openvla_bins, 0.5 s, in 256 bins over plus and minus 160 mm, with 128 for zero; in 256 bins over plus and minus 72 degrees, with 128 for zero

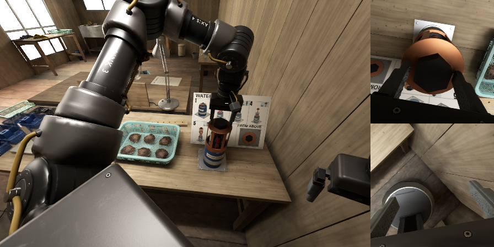R 302 155 238, 30 72 62, 78 19 -60, 110. L 146 -5 556, 0 76 65, -98 -12 14, 65. Head 40 41. Camera 632, 0 -76 -65

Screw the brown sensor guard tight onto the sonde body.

128 128 128 128 128 128 255 128 128 128 128 61 70 150 128 128
